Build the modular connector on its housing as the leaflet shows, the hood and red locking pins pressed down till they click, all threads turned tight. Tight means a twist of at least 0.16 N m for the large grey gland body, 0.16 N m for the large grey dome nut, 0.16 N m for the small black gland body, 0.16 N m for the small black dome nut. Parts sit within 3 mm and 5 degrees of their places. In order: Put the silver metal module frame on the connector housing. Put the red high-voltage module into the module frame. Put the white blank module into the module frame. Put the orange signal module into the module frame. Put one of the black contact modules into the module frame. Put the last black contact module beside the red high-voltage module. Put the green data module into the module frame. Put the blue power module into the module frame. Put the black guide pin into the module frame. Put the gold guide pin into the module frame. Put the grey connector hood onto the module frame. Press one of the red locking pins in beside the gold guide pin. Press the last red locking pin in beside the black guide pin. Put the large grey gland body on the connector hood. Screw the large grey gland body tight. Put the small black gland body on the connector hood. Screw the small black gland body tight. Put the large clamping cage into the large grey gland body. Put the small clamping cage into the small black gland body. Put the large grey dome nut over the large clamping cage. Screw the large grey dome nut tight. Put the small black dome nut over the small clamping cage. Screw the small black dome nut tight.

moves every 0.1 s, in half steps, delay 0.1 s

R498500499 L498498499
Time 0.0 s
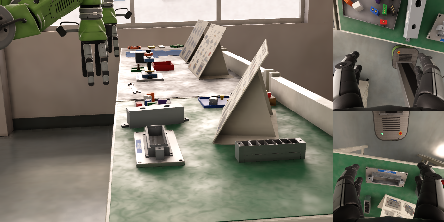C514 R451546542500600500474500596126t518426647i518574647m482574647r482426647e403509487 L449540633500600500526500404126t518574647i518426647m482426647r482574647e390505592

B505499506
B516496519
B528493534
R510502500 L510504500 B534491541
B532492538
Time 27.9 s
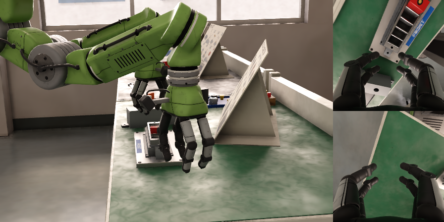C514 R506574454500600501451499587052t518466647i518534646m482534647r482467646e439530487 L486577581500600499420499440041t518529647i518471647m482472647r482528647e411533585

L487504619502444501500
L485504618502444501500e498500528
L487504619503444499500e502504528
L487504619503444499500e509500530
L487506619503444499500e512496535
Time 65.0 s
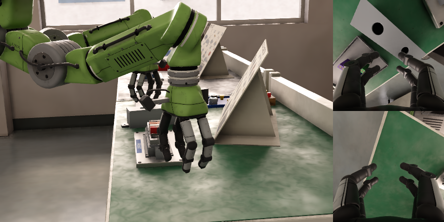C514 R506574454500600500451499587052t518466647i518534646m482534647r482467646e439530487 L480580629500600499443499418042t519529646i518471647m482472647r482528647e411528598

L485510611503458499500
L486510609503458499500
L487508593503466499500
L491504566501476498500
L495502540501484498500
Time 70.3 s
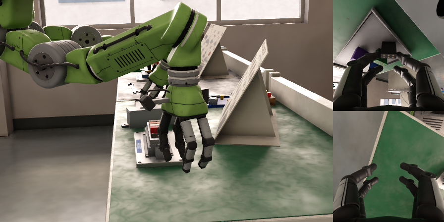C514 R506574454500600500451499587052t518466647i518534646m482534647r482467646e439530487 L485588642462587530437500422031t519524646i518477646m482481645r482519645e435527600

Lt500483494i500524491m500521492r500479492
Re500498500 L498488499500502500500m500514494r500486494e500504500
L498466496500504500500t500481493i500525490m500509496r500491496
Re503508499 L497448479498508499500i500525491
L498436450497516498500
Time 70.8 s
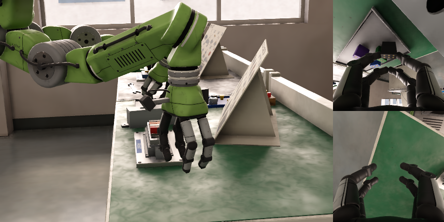C514 R506574454500600500451500587052t518466647i518534646m482534647r482467646e439530487 L485581640464588531435500424028t519522646i518478646m482494641r482506641e433526599

Re503506499 L499436424497522498500e476462464
L499444405498524499500
L500458393497524501500
L500470386497524501500e482484456
L503476386497524501500
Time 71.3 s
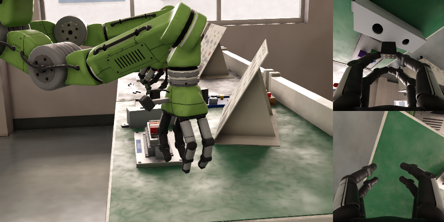C514 R506574454500600500451499587052t518466647i518534646m482534647r482467646e439531487 L486568615473589537420500441028t519522646i518478646m482494641r482506641e426519587

L501482385497524501500
L502488383497524501500e494490459
L501492382499524502500
L502494383500524500500
L502496383500526500500
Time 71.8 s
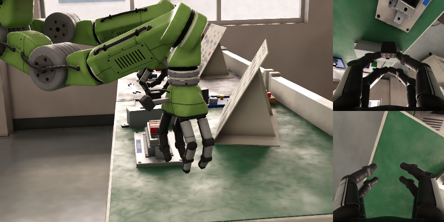C514 R506574454499600500451499587052t518466647i518534646m482534647r482467646e439531487 L488565583483589542408501461028t519522646i518478646m482494641r482506641e424515576

L501500385500526500500
L501504385502524501500e513496449
L501508385502524501500e518500445
L500514386502524501500
L500516403500520500500
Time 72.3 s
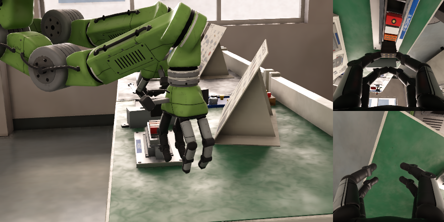C514 R506574454500600500451500587052t518466647i518534646m482534647r482467646e439531487 L490567552492587548401500483028t519522646i518478646m482494641r482506641e428514561

L500516432500514500500
L498512460500510500500
L499508480
L498504492
hold
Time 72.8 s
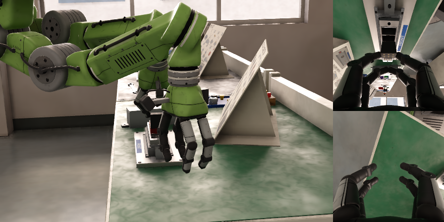C514 R506574454500600500451499587052t518466647i518534646m482534647r482467646e439531487 L490570541495587549400500491028t519522646i518478646m482494641r482506641e430515555

L497498501
L497498501498502499500
hold
hold
hold
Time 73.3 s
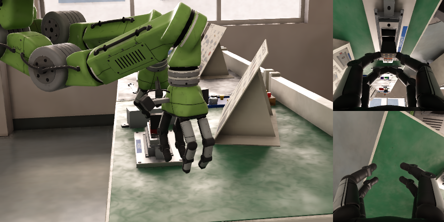C514 R506574454500600500451499587052t518466647i518534646m482534647r482467646e439531487 L490570541496588548400500492028t519522646i518478646m482494641r482506641e430515555

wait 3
Re501498498 L498500503e503508499
L498504506496500499500
L498508506493500500500
L498508506493500500500
L498510503
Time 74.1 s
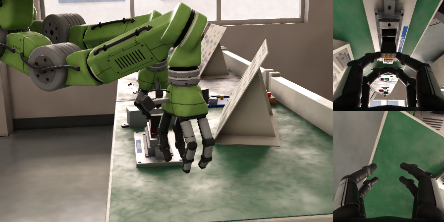C514 R506574454500600500451499587052t518466647i518534646m482534647r482467646e439531487 L491571542496589545400500492028t519522646i518478646m482494641r482506641e429518557

L496510502t499483494i500526489
L497510501
L497510501
L497510501
L496510502500502500500
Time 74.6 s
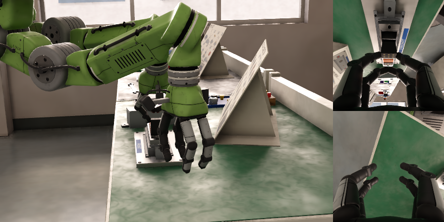C514 R506574454500600500451499587052t518466647i518534646m482534647r482467646e439531487 L491574542496589545400500492028t518522646i518478646m482494641r482506641e429520557

L497510501
L496514502
L498498503
hold
hold
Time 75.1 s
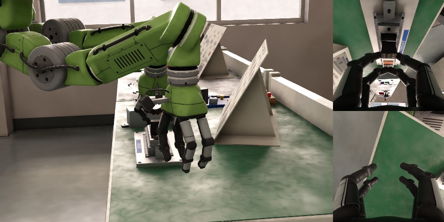C514 R506574454500600500451499587052t518466647i518534646m482534647r482467646e439531487 L491575542496590544400499493028t518522646i518478646m482494641r482506641e429520557

hold
hold
hold
L497488501
L497478501
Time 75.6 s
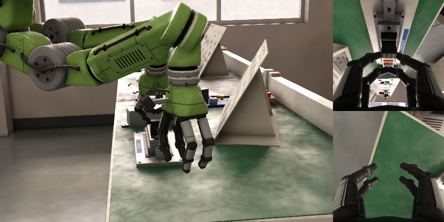C514 R506574454500600500451499587052t518466647i518534646m482534647r482467646e439531487 L491575542496589545400499493028t518522646i518478646m482494641r482506641e429519557

L497482501t501482493i499525490
hold
hold
hold
hold
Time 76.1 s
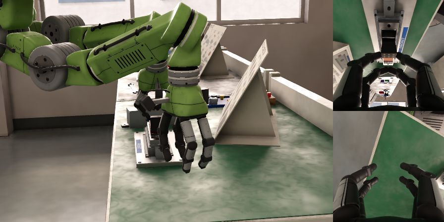C514 R506574454500600500451499587052t518466647i518534646m482534647r482467646e439531487 L491572542496589545400500493028t519522646i518478646m482494641r482506641e429518557

hold
L499500502
L499504502499498502500
L497508501496498502500
L497510501
L499510502
L499510502
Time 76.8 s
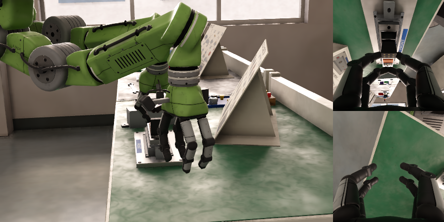C514 R506574454500600500451499587052t518466647i518534646m482534647r482467646e439531487 L491574542495590543400498492028t519522646i518478646m482494641r482506641e429519557

L497510501
L497510501
L497510501
L497510501
L497510501
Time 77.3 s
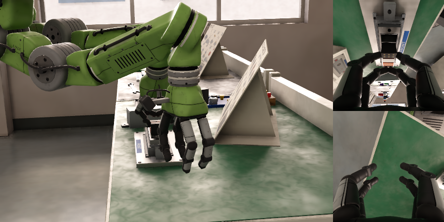C514 R506574454500600500451499587052t518466647i518534646m482534647r482467646e439531487 L491577542495590543400498492028t519522646i518478646m482494641r482506641e429521557

L497510501
L498510503
L498510503
L497510501
L497508501
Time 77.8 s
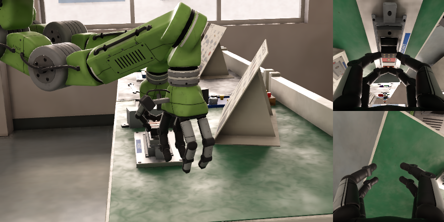C514 R506574454500600500451499587052t518466647i518534646m482534647r482467646e439531487 L491580542495590543400498492028t519522646i518478646m482494641r482506641e429522557

hold
hold
L499498502
hold
hold
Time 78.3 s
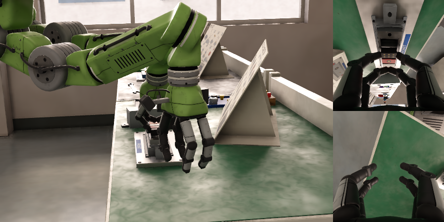C514 R506574454500600500451499587052t518466647i518534646m482534647r482467646e439531487 L491581541495590543400498492028t519522646i518478646m482494641r482506641e430522557

hold
L496502502500502500500t500487496i499518495m500506498r500494498
L496504502499504502500t500496499i500505499m500502499r500498499
L496504502499500502500t500501500i500499500m500499500r500501500
L496504502500496500500t500502500m500499500r500501500
Lt500502500i500499500m500498500r500502500
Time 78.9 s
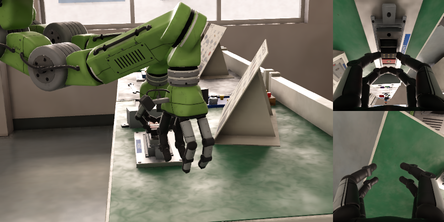C514 R506574454500600500451499587052t518466647i518534646m482534647r482467646e439531487 L491581542495590542400498493031t519524646i518476647m482493642r482507642e429522557

Lt500502500i500499500m500498500r500502500
Lt500506500i500494500m500490502r500510502
L497494501m500485503r500515503
L497480501t500502500i500497500m500485504r500515504
L497466505499504502500t500499500m500489503r500511503
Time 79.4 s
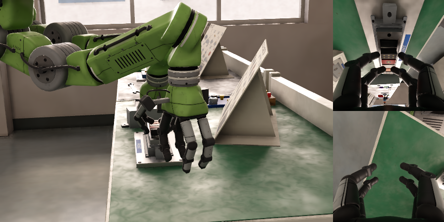C514 R506574454500600500451499587052t518466647i518534646m482534647r482467646e439531487 L491581542494590543400498492043t519530646i518471647m482481644r482519644e429521557

L497468522497518508500i500501500m500493502r500507502
L497478544494536515500
L497486565490552522500e478514543
L495490581488562525500e472510551
L494494588488566525500m500499500r500501500e472514551
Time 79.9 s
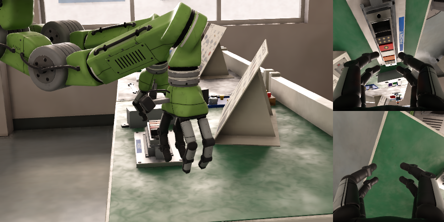C514 R506574454499600501451499587052t518466647i518534646m482534647r482467646e439531487 L490574552496592538404486523041t519529646i518472647m482472647r482528647e424523566

L494496588488568525500
L495498586489568524500
L495498586490568522500
L494500588490570522500
L494500588488570521500
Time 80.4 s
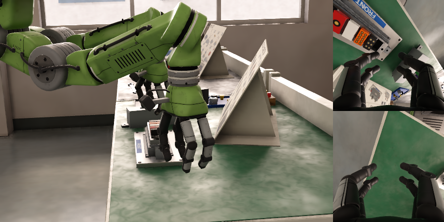C514 R506574454500600501451499587052t518466647i518534646m482534647r482467646e439531487 L489574575497596529442475577041t519529646i518472647m482472647r482528647e417529578

L494502588489570519500e486514531
L494504588490570515500e489508531
L496506587488572514500
L495506586489572512500
L495506586489572512500
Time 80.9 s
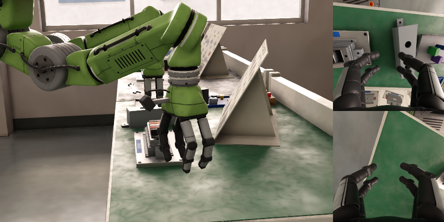C514 R506574454500600500451499587052t518466647i518534646m482534647r482467646e439531487 L488575599498598519506482598041t519529646i518472647m482472647r482528647e414534587

L495508586490572510500
L495512586492572509500
L495512586490572508500
L493512585489572505500
L494514583491572503500
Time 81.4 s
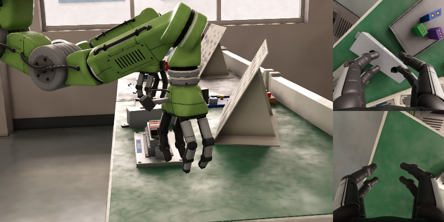C514 R506574454500600500451499587052t518466647i518534646m482534647r482467646e439531487 L486578622498600509568495573041t519529646i518472647m482472647r482528647e417539596

L494516583492574502500
L495516579492570502500
L496514563493554500500
L496510541496538499500
L497504522498522499500
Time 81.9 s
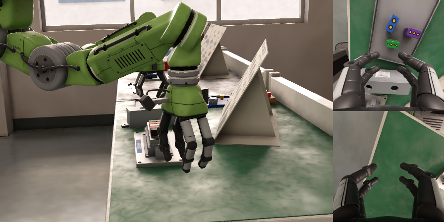C514 R506574454500600500451499587052t518466647i518534646m482534647r482467646e439531487 L485583642499600500597501523041t519529646i518472647m482472647r482528647e421542605

L497500512501510498500
L498500503501504498500
hold
hold
hold
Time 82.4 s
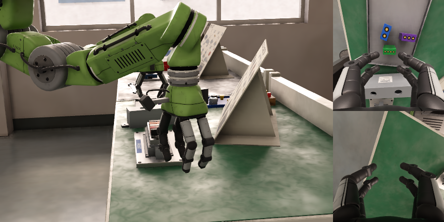C514 R506574454500600500451499587052t518466647i518534646m482534647r482467646e439531487 L485583644500600500599500515041t519529646i518472647m482472647r482528647e421542606

hold
L499512502
L501526503
L501528503
L499524502
L497514501
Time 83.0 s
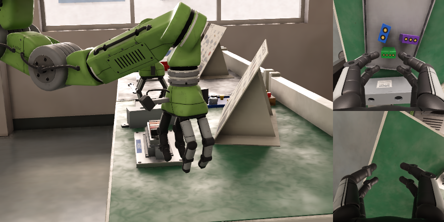C514 R506574454500600500451499587052t518466647i518534646m482534647r482467646e439531487 L486589644500600500599500515041t519529646i518472647m482472647r482528647e421545606

hold
L497500498
hold
Lt499498500i500503500m500503500r500497500
Lt499492500i500508500m500508500r500492500
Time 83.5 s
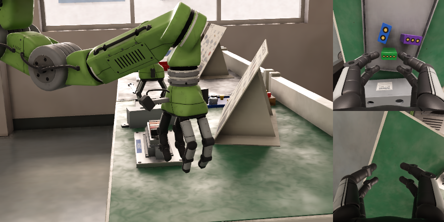C514 R506574454500600500451499587052t518466647i518534646m482534647r482467646e439531487 L485590644500600500599500515040t519528646i518472646m482472647r482528647e421545606

Lt500494500i500505500m500505500r500495500
Lt500495499i500508498m500508498r500492498
Lt500490497i500517495m500515495r500485495
Lt500484494i500525490m500523491r500477491
L498496499t500484494
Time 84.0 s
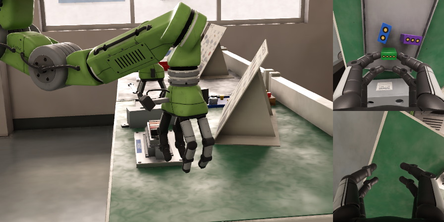C514 R506574454500600500451499587052t518466647i518534646m482534647r482467646e439531487 L485590644500600500599500515029t518523646i518478646m482491642r482509642e421545606

L499480497t500480493i500525490m500512495r500488495
L500462490m500508497r500492497
L499450463t500481493
L499448431500502500500
L500452408
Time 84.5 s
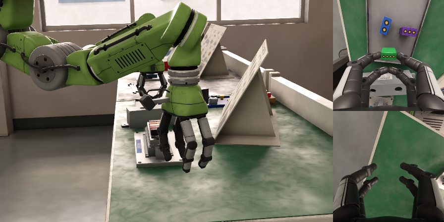C514 R506574454500600500451500587052t518466647i518534646m482534647r482467646e439531487 L486580637501600501599499515028t518522646i518478646m482494641r482506641e420541602

L500458393499502502500
L502466387
L503472386499502502500
L502478383
L501482385497504501500
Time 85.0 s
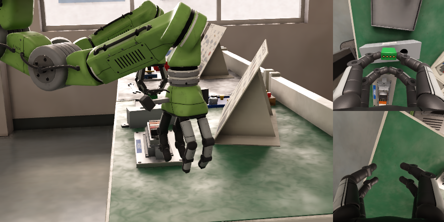C514 R506574454499600500451499587052t518466647i518534646m482534647r482467646e439531487 L487572607500600501599500514028t518522646i518478646m482494641r482506641e416535591

L501486382
L502488380
L502490383499502502500
L503492381
L503492381497502501500
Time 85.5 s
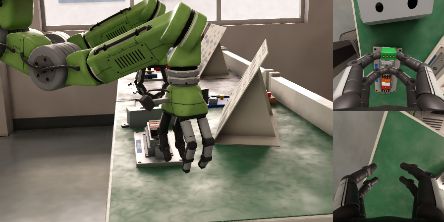C514 R506574454500600500451500587052t518466647i518534646m482534647r482467646e439531487 L489569575500600501599500511028t518522646i518478646m482494641r482506641e416530582

L502494383
L504496384498502499500
L504500384
L501506385498502499500
L502512390
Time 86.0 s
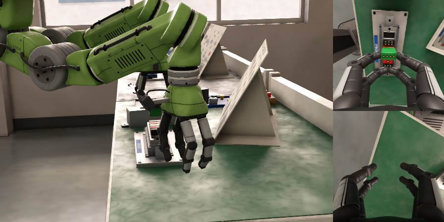C514 R506574454500600500451500587052t518466647i518534646m482534647r482467646e439531487 L490569543499600501600500510028t518522646i518478646m482494641r482506641e422527571

L503514415498502499500
L499514444
L499510470
L499504487
L499500494
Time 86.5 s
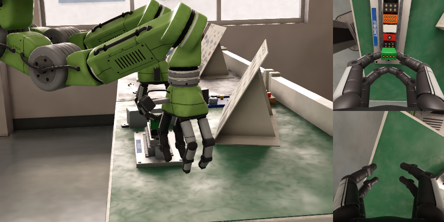C514 R506574454500600500451499587052t518466647i518534646m482534647r482467646e439531487 L491572529500600501600500509028t518522646i518478646m482494641r482506641e426527564

L497500498498502499500
hold
hold
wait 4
L497500501
L498504499498498499500
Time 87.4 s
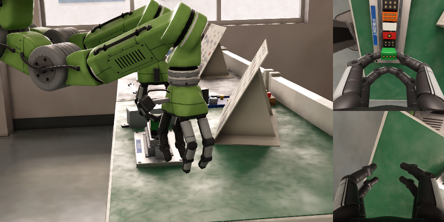C514 R506574454500600500451499587052t518466647i518534646m482534647r482467646e439531487 L491572528500600500600500508028t518522646i518478646m482494641r482506641e425527564

L499508497
L498510499498498499500
L498510499498500499500
L497510501498500499500
L497510501
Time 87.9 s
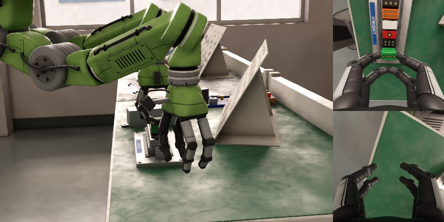C514 R506574454500600500451499587052t518466647i518534646m482534647r482467646e439531487 L492575527501600499600499509028t518522646i518478646m482494641r482506641e425529564

L497510501
L499510502
L499508502
L497508501
L497510501
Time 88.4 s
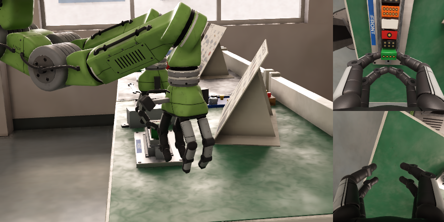C514 R506574454500600500451499587052t518466647i518534646m482534647r482467646e439531487 L492578527501600499600499509028t518522646i518478646m482494641r482506641e425531564

L497512501
L497510501
L496510502
L496510502
L497510501
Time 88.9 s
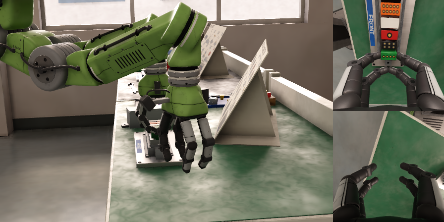C514 R506574454500600500451499587052t518466647i518534646m482534647r482467646e439531487 L492581527501600499600499509028t518522646i518478646m482494641r482506641e424532565

L497510501
L499508502
hold
hold
hold
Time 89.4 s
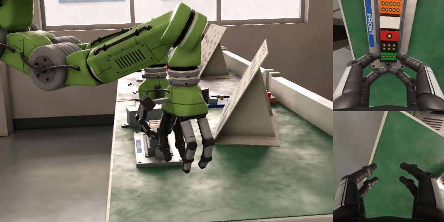C514 R506574454500600500451499587052t518466647i518534646m482534647r482467646e439531487 L492583527501600499600499509028t518522646i518478646m482494641r482506641e424533565

L497500501500502500500t500490497i500513496m500504498r500496498
L497500501500504500500t501500500i500501500m500501500r500499500
L497500501500502500500t500501500i500499500m500499500r500501500
L497500501500498500500t500502500i500499500m500498500r500502500
Lt500502500i500499500m500498500r500502500
Lt500502500i500498500m500497500r500503500
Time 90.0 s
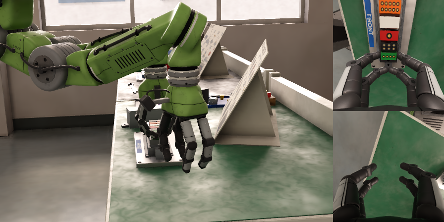C514 R506574454500600500451499587052t518466647i518534646m482534647r482467646e439531487 L492583527501600499600499509033t518525646i518476646m482492642r482508642e424533565

Lt500506500i500494500m500486503r500514503
L496494502t500504500i500495500m500484504r500516504
L496480502500498500500t500501500i500498500m500486504r500514504
L499466504500494500500m500491502r500509502
L498466521498478499500
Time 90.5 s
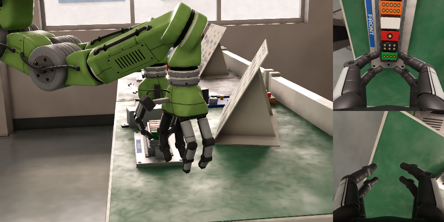C514 R506574454500600500451499587052t518466647i518534646m482534647r482467646e439531487 L492580528501600499600499510042t519529647i518471647m482476646r482524646e425531565

L495476540500458500500
L491484559499442502500m500498500r500502500
L492490572499432502500
L493496578501428503500
L490498578502428501500
